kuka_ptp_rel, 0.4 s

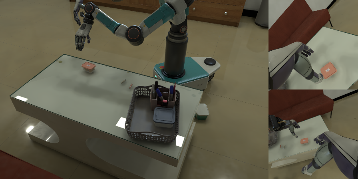R joints 64 48 -28 86 95 -85 27, 612 -222 698, -45 62 -64, 89 29 -34, 93, tips 15 -10 122, 21 103 119, 4 105 123, -13 105 119, -28 102 98. L joints 75 4 -54 81 10 -108 78, 688 0 623, -1 0 -100, -83 -55 1, 81, tips 15 0 122, 21 -96 121, 4 -96 123, -12 -97 120, -28 -95 102. Torso joints 109. Camera 853 1325 1347, -27 -71 -65, -93 37 -2

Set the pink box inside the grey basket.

R: PTP_REL {A1 -1.06, A2 -0.07, A3 3.99, A4 3.30, A5 -1.34, A6 -1.17, A7 1.23}
L: PTP_REL {A1 -3.09, A2 -2.63, A3 6.20, A4 3.37, A5 -8.68, A6 -1.98, A7 -5.34}
L: GRIP(81.3)
SET_torso({t1 -35.4})
